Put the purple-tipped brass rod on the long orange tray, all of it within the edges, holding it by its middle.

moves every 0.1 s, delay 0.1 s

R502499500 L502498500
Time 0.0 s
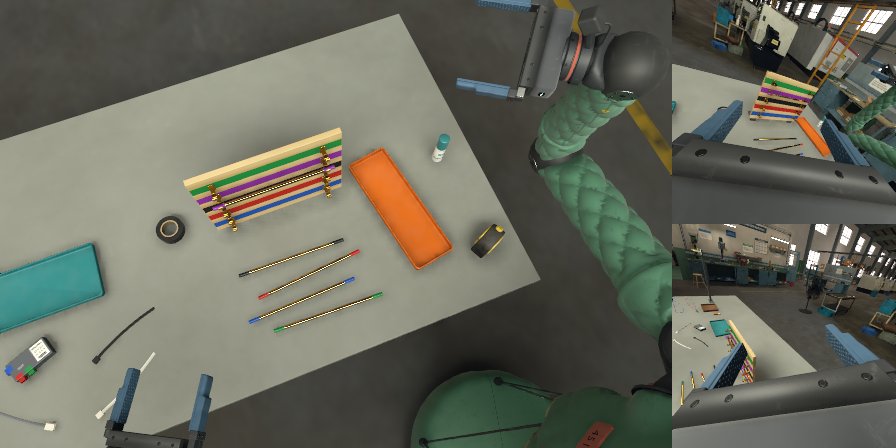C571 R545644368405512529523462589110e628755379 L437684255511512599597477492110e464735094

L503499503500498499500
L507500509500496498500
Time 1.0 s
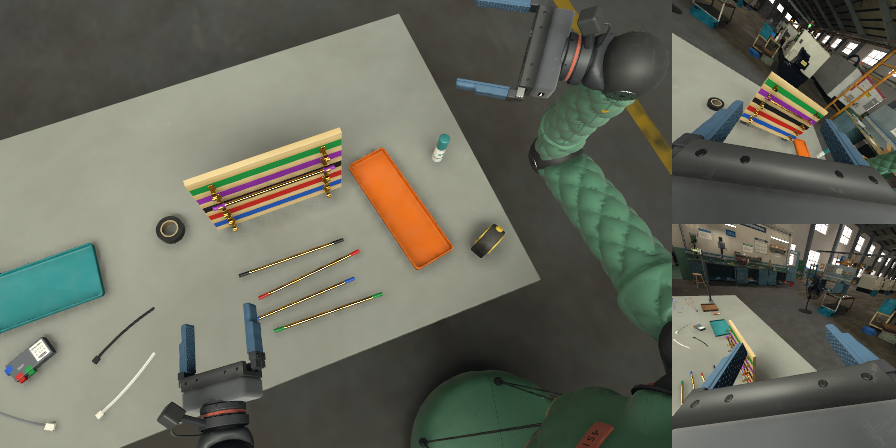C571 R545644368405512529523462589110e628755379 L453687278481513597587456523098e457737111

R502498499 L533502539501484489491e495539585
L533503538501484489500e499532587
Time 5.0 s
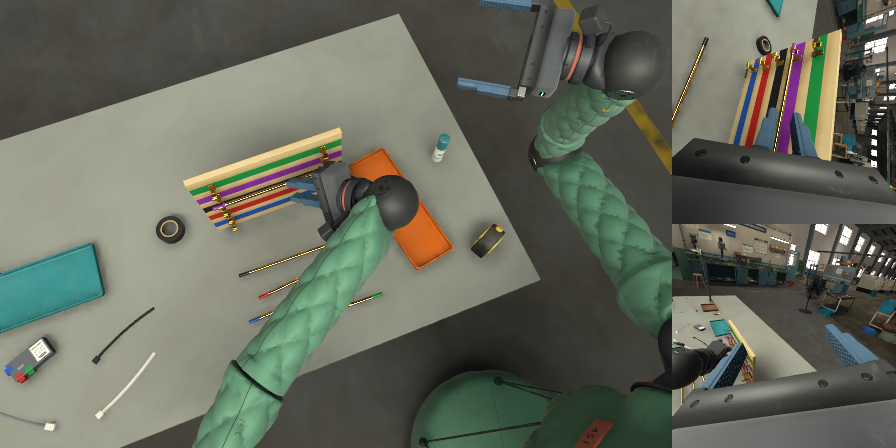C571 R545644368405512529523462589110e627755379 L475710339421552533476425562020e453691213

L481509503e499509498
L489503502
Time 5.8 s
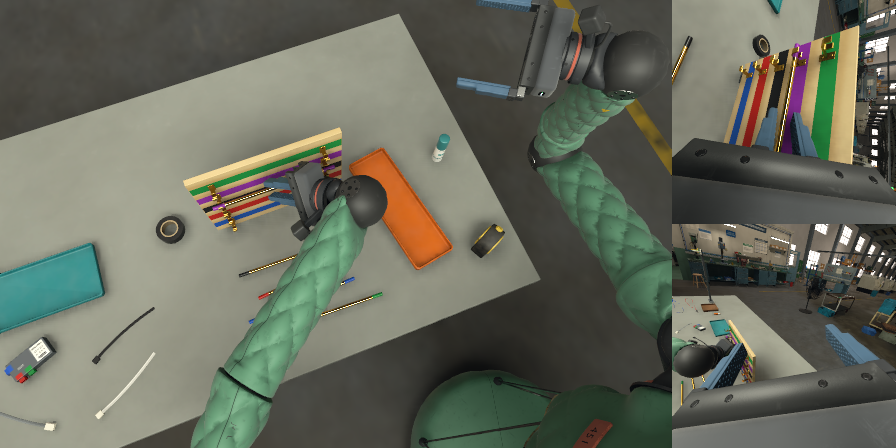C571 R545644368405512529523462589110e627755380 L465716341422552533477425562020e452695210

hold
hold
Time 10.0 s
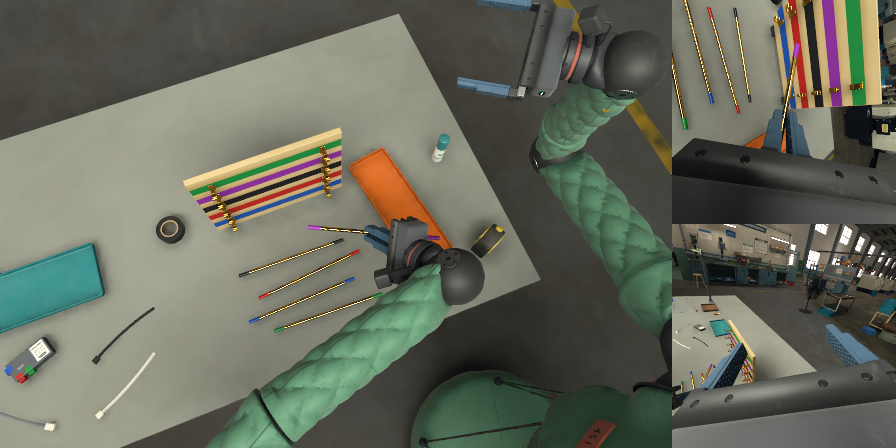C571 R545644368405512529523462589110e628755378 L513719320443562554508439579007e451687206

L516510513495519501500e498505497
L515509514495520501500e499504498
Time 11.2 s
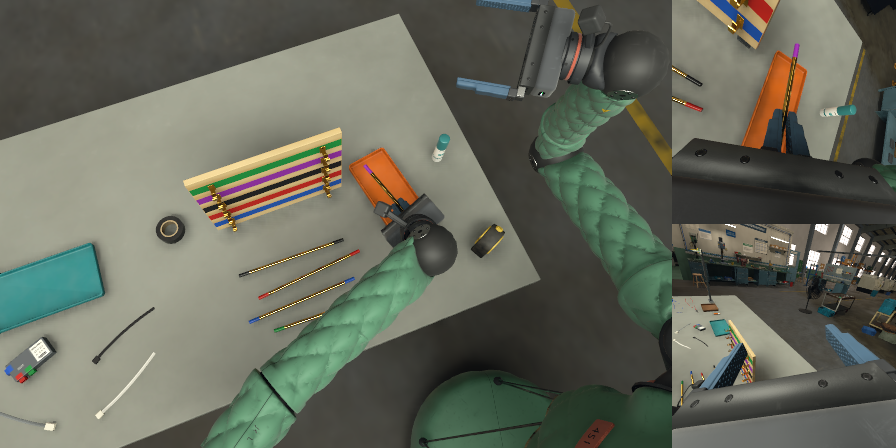C571 R545644368405512529523462589110e628755379 L531739343488574566577465554007e453692213

L504528520495505508500e513504527
L502522514496502506500e512506523
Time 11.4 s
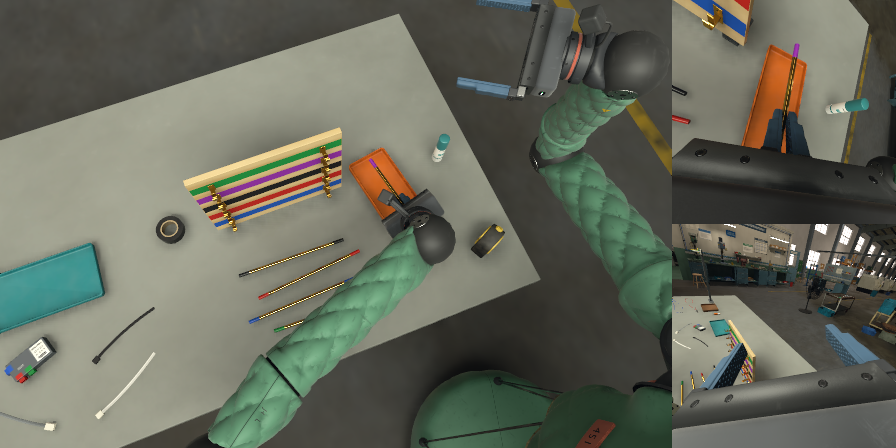C571 R545644368405512529523462589110e628755379 L532746348487575564582472550007e456692219

L500509506
hold
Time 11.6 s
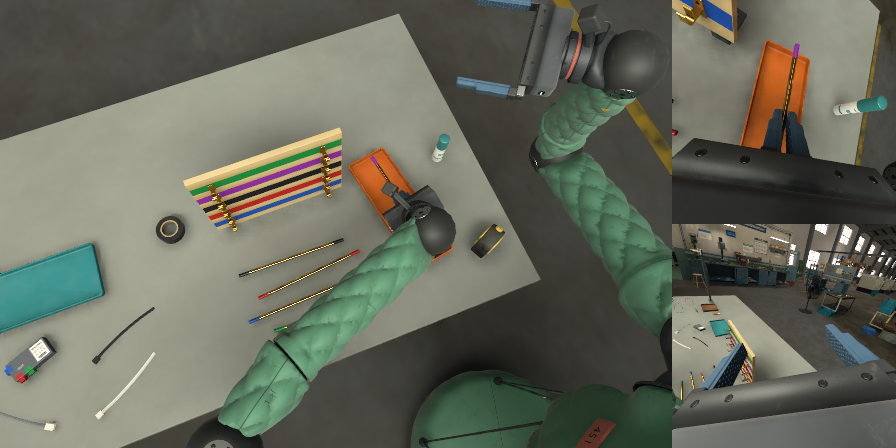C571 R545644369405512529523462590110e628754379 L532751352485577562584477549007e458692224

L499498498500500501500
hold
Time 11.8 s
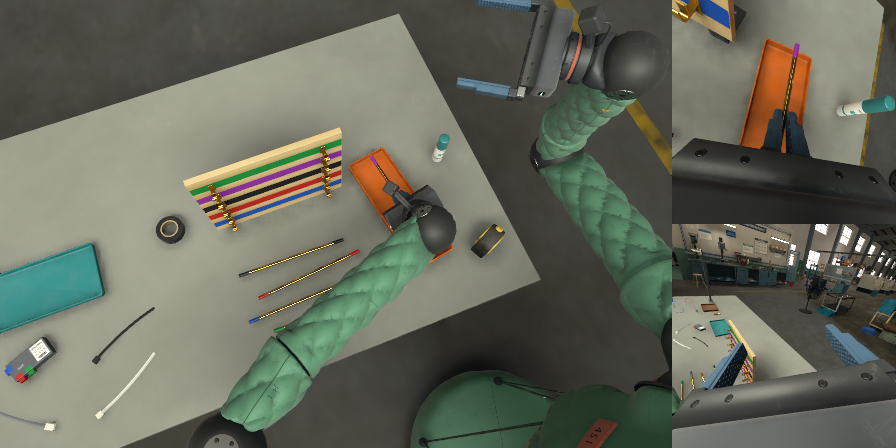C571 R545644368405512529523462589110e628754378 L532752352484577562584478549007e459693224

L501499499
L501503499499500502500
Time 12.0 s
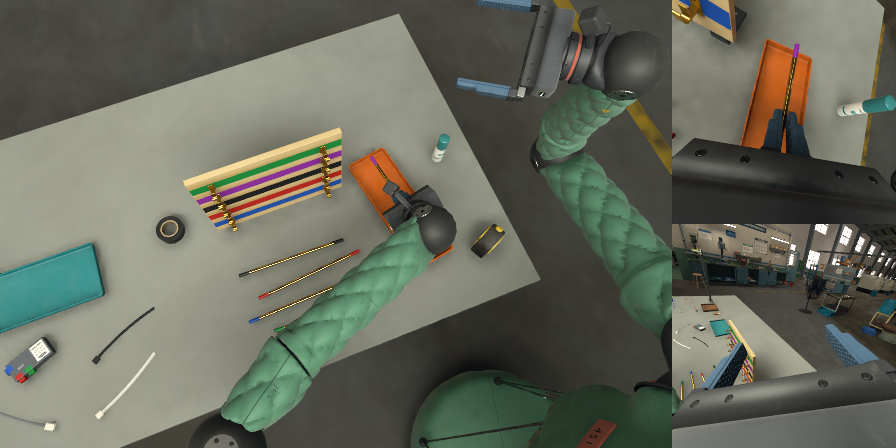C571 R545644368405512529523462589110e628754378 L532752352483577562585479549007e459692225

L500508499497500505500
L500509500496499507500
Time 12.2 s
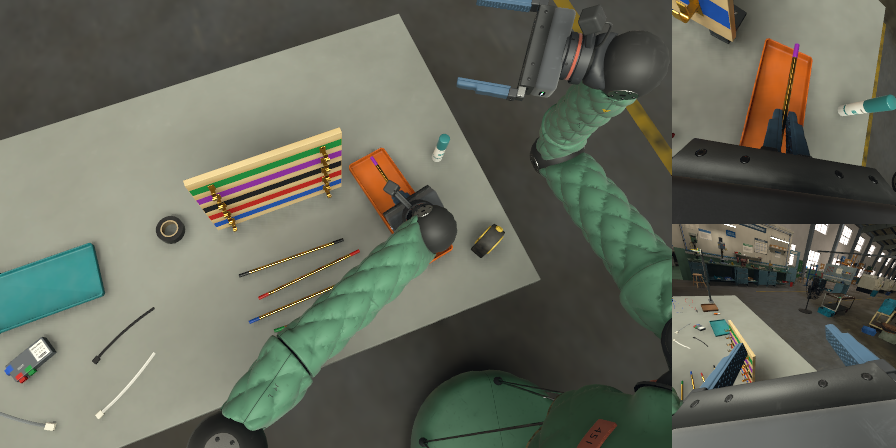C571 R545644368405512529523462589110e628755378 L532753352483577561585480549007e459692225

L500509500495499509500
L501509499495500510500
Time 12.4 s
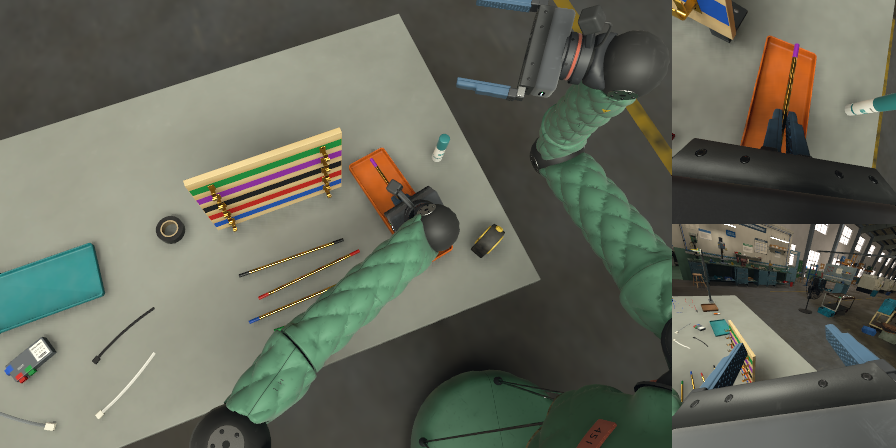C571 R545644368405512529523462589110e628755378 L532755352479578559585486550007e461692228

L501509498495500508500
L500510498497500505500e509499513
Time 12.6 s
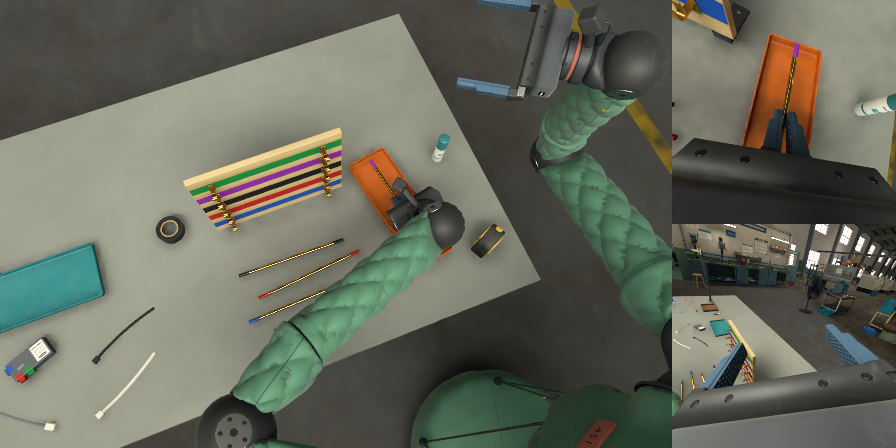C571 R545644368405512529523462590110e628754378 L532758353473579556586494550007e463690232

L500511499499500503500
L500508499
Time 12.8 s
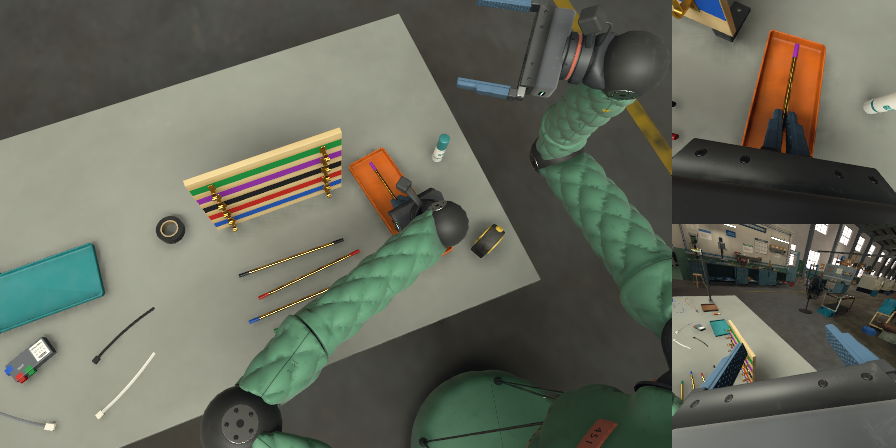C571 R545644368405512529523462589110e628754378 L532761352469579553586499551007e465689234

L500505498
L500501498
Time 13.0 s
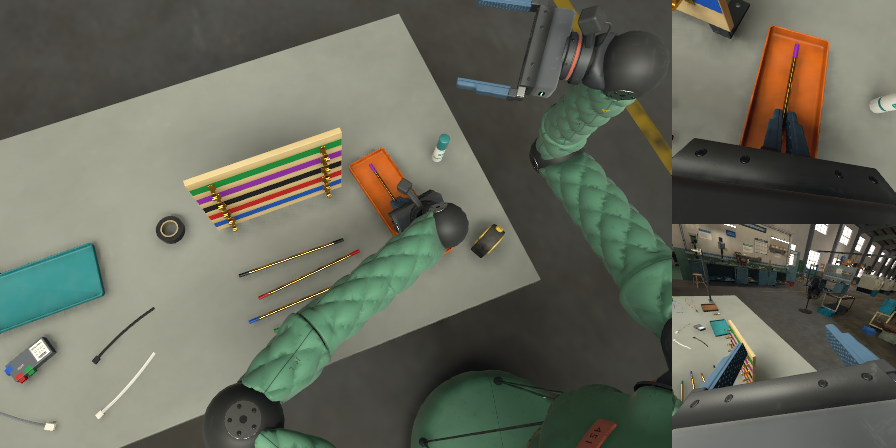C571 R545644368405512529523462589110e628754378 L532763353468579553586500551007e465690235

hold
hold
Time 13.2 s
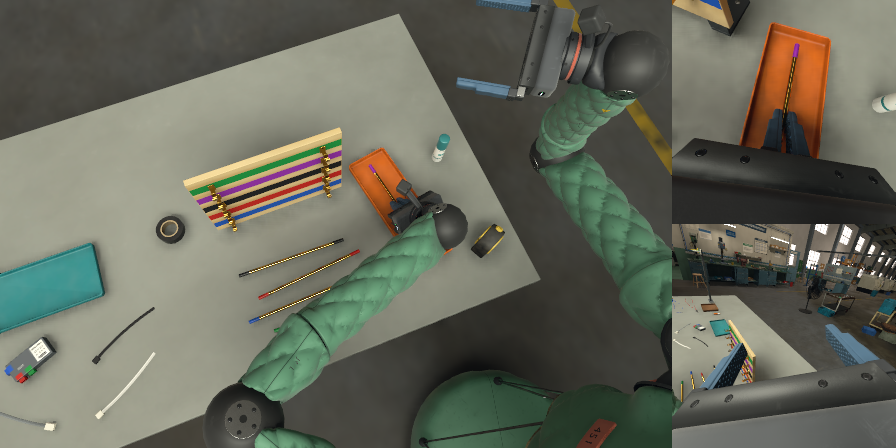C571 R545644368405512529523462589110e628754378 L532764352468579553586500551007e465690235

L501498499500500500517
hold
hold
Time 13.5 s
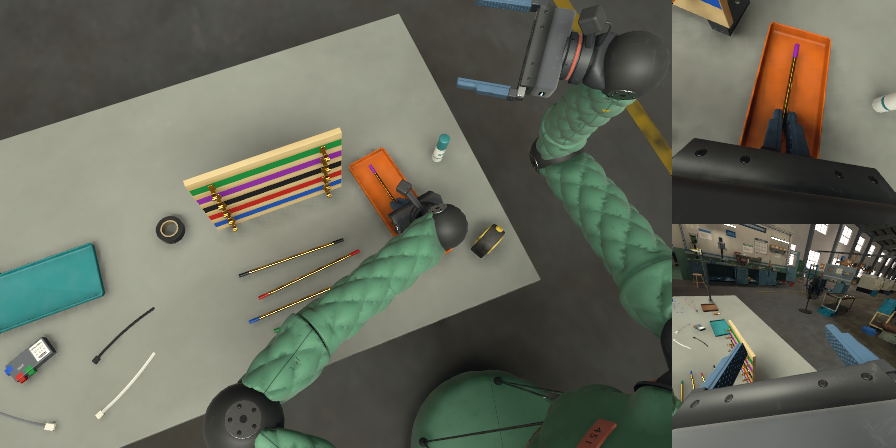C571 R545644368405512529523462589110e628754378 L532764352469579553586500551007e465690235

hold
L500497499
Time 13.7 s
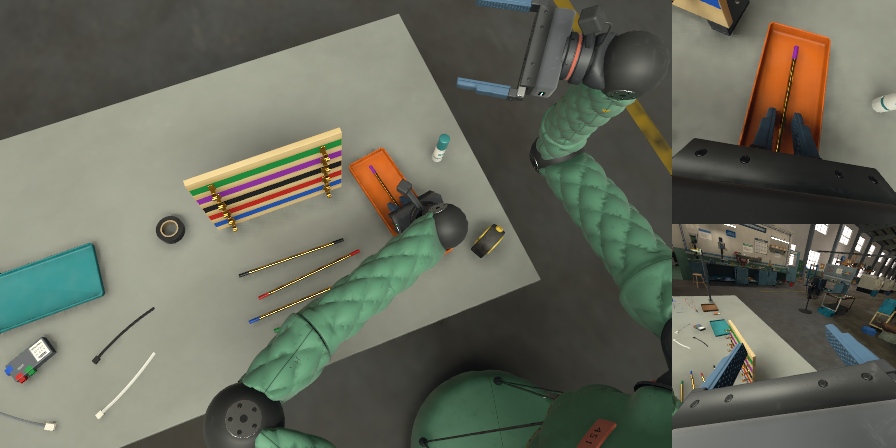C571 R545644368405512529523462589110e628754378 L532764353469579553586500551024e465690235

L500491499
L501482498
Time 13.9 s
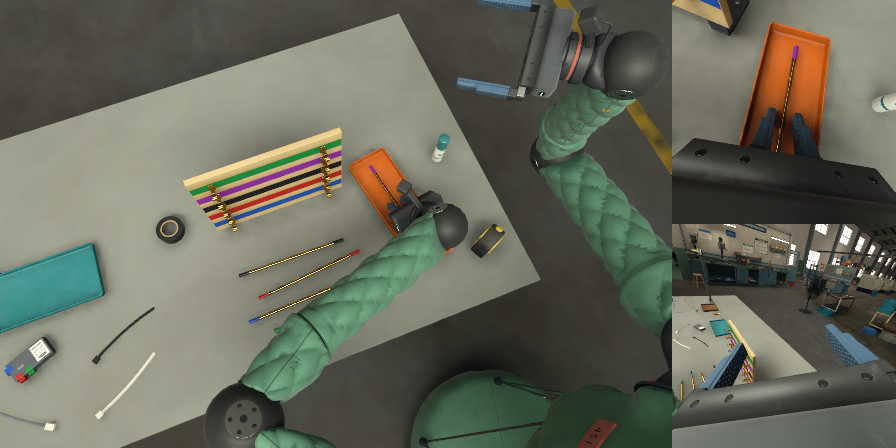C571 R545644368405512529523462589110e628754378 L532763352469579553586500551024e465690235

L502469495
L504459492502500501536e499479496
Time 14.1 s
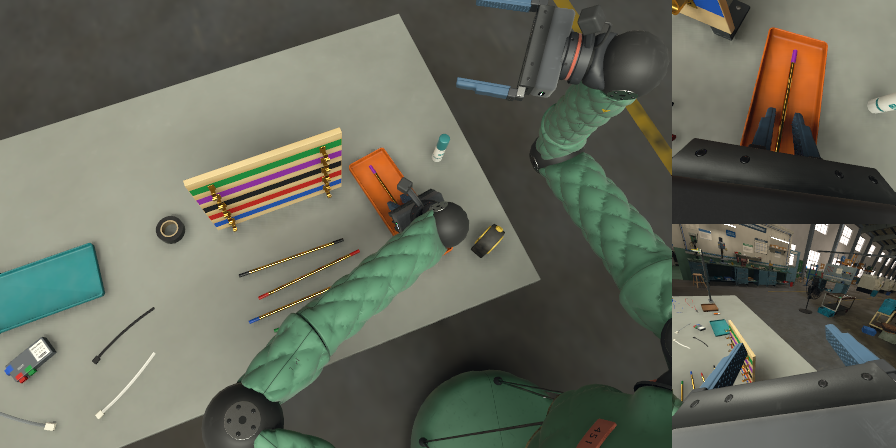C571 R545644368405512529523462590110e628754378 L532760352469579553586500551024e465688234

L507453487507500504500e499475494
L510450483511500507540e498476492
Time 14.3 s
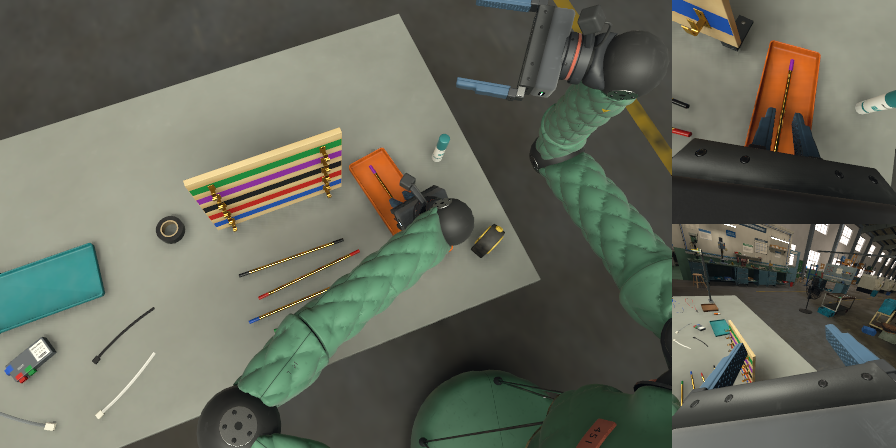C571 R545644368405512529523462590110e628754378 L533752351468578554586500551024e464683233

L513453479512500508540e498479492
L513459478511500507532e500480494
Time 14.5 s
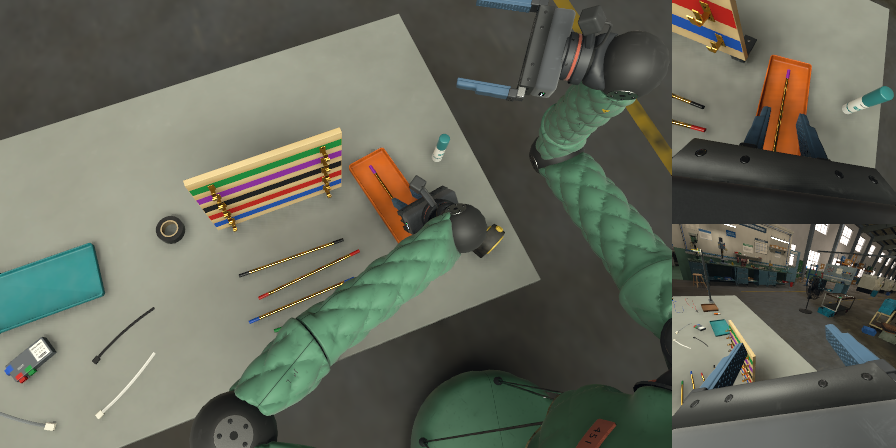C571 R545644368405512529523462590110e628755379 L535742348465572560586500551047e464677231

L511470481508500504500
L508482486
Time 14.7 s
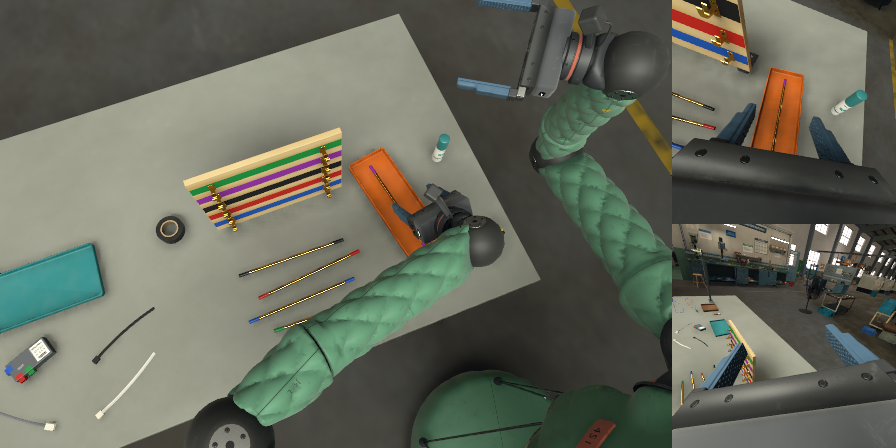C571 R545644368405512529523462589110e628755379 L537735344462566564586501550075e464672229

L505491492501500501500
hold
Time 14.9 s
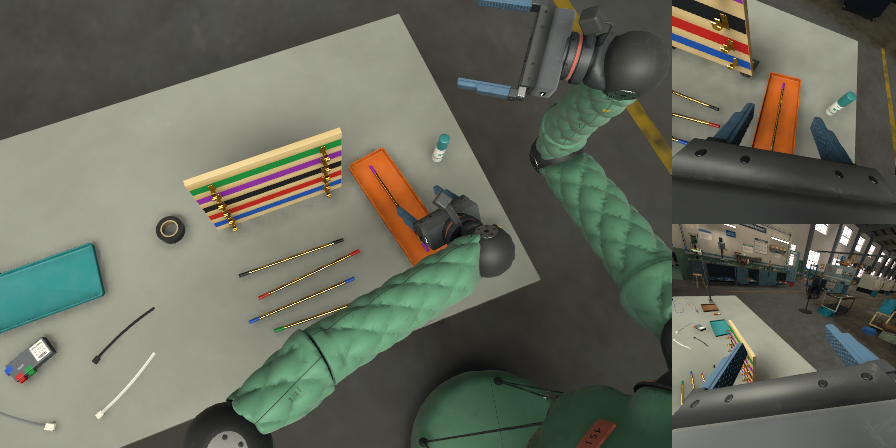C571 R545644368405512529523462589110e628755379 L539729340460562568586500551079e463670228

hold
hold
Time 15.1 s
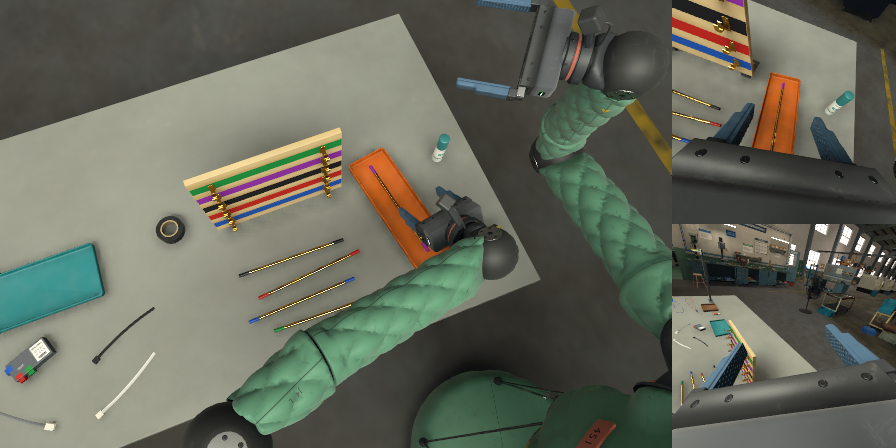C571 R545644368405512529523462589110e628755379 L540728340460562568586500550079e464670228

hold
hold
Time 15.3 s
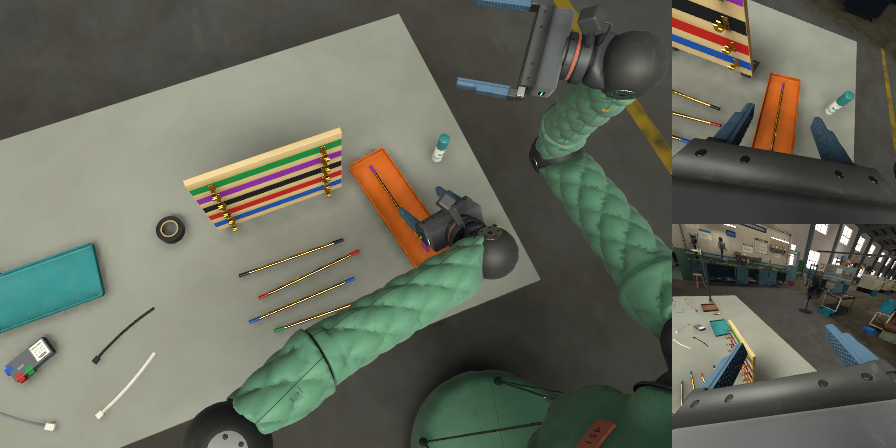C571 R545644368405512529523462590110e628755379 L540729340460562568586501550079e464670228

hold
L500499498
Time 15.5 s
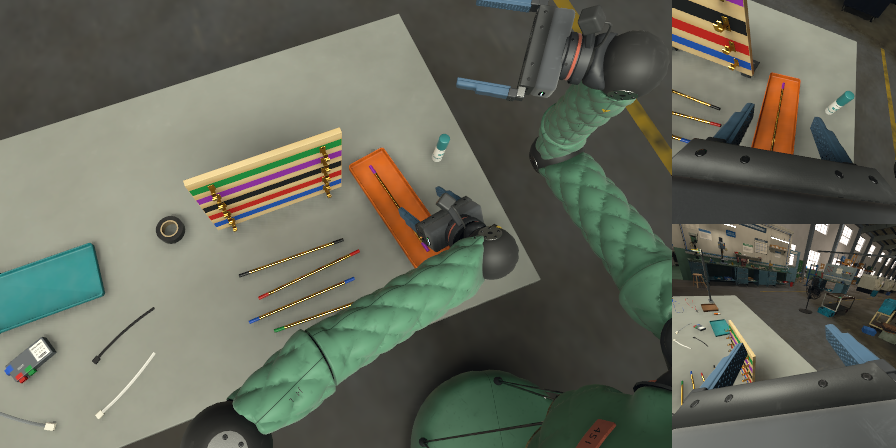C571 R545644368405512529523462589110e628755379 L540729340460562568586501550079e464670228

hold
hold
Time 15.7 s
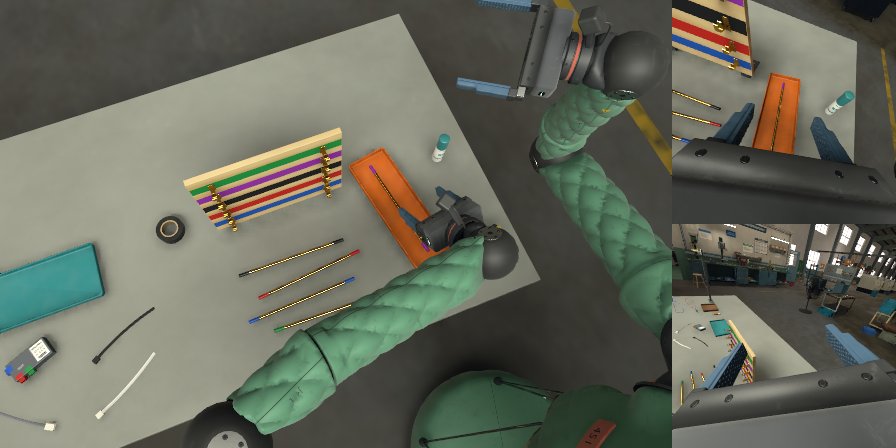C571 R545644368405512529523462589110e628755379 L540729340460562568586501550079e464670228

hold
hold
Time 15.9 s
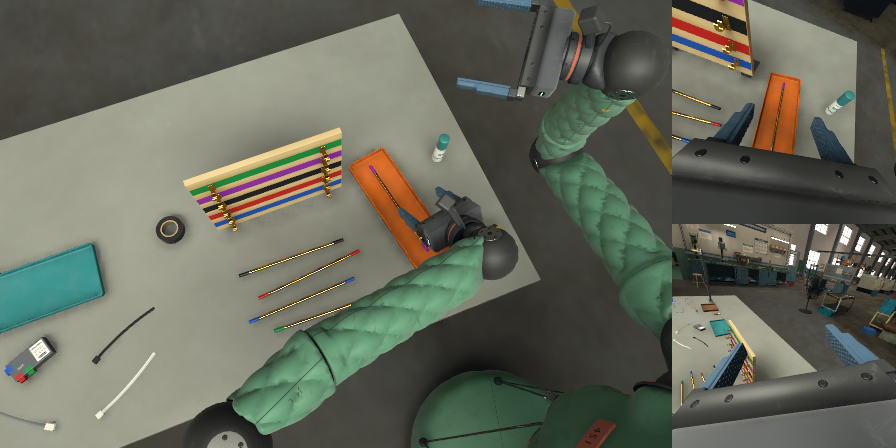C571 R545644368405512529523462589110e628755379 L540729340460562568586501550079e464670228

done
